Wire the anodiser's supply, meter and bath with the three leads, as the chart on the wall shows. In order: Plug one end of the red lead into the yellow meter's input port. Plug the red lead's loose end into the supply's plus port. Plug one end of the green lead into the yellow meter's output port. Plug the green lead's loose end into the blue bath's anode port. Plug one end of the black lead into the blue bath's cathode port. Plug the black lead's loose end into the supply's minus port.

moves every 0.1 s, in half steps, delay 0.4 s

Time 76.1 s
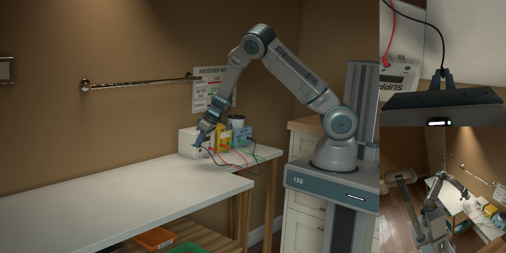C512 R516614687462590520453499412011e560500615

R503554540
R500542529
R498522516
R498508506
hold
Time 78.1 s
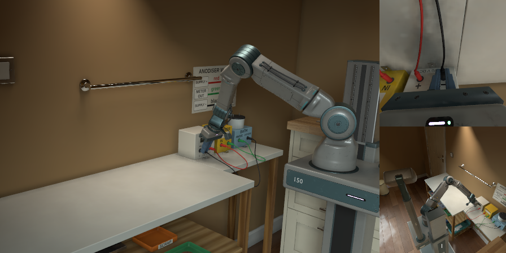C512 R523629715470591530430501428011e552519631

R487500509
R493500504
R498500501
R502500499
R503500497
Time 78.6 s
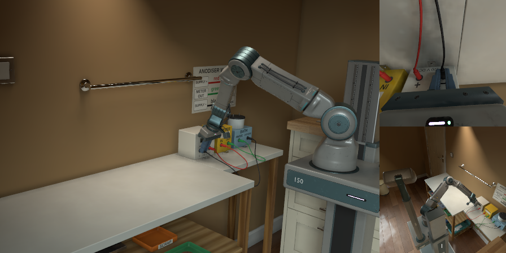C512 R522629715471591529430501428011e551521631

hold
hold
R503498497498500499529
hold
hold
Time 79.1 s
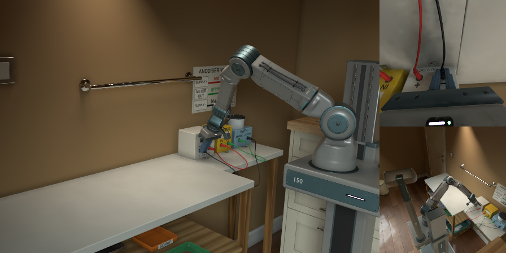C512 R522629715469590531430501428011e553519631

hold
R505488497
R511462489
R520438481
R525428476
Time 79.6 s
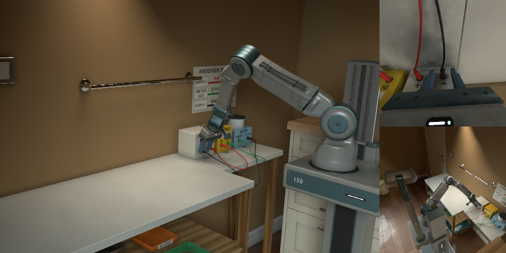C512 R522629715470590530430500428040e553519631

R529422471e525440455
R537414463
R548410453
R559408444
R565406437
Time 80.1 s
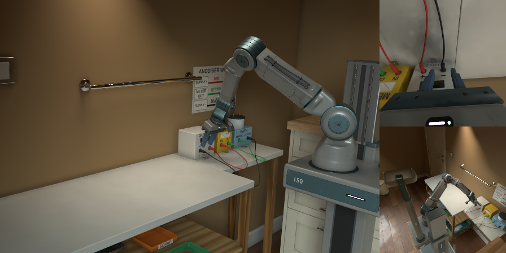C512 R526618712469590530430500428040e556510626

R568408434
R562420443
R547440457e560458448
R528464475e535480464
Re513494483
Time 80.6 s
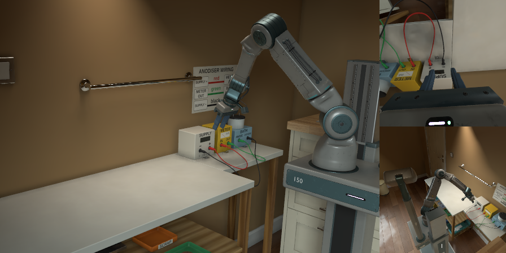C512 R539595699469590530431500428040e571490611

R502498499
hold
hold
hold
hold
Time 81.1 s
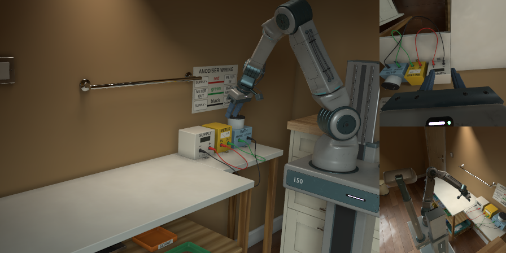C512 R549582689469590530431500428040e585479600

hold
R500498500500502500500
hold
R500500500
hold
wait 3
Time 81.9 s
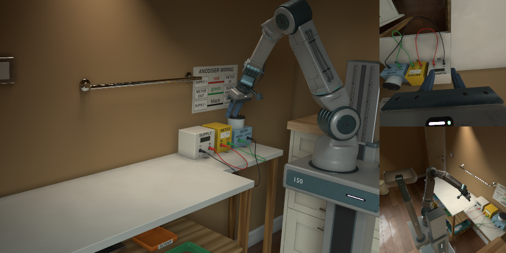C512 R549582689470591530430500429040e584479600

hold
hold
hold
hold
hold
